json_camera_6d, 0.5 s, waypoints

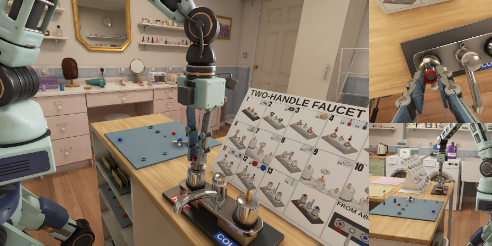R 31 73 512, -2 95 31, 64 25 -73, 21. Base. Camera 362, 3 -95 -31
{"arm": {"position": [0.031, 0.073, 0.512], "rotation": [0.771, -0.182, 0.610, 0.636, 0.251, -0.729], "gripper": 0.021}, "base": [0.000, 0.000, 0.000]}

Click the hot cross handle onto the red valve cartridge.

{"arm": {"position": [0.031, 0.073, 0.514], "rotation": [0.770, -0.177, 0.613, 0.637, 0.258, -0.726], "gripper": 0.031}, "base": [0.000, 0.000, 0.000]}
